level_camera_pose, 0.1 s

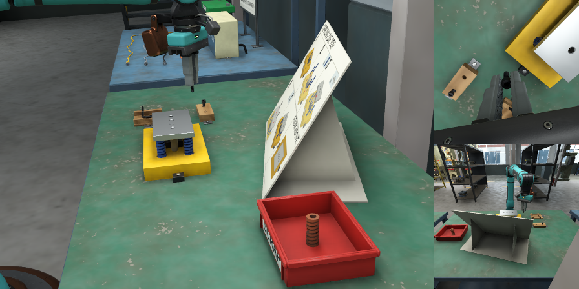R -82 321 1201, 0 100 1, -48 1 -88, 12. Camera 465, -2 38 92, 100 6 0
R479580550500600501452501412012

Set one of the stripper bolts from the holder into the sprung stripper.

R476580532500600500452500412000
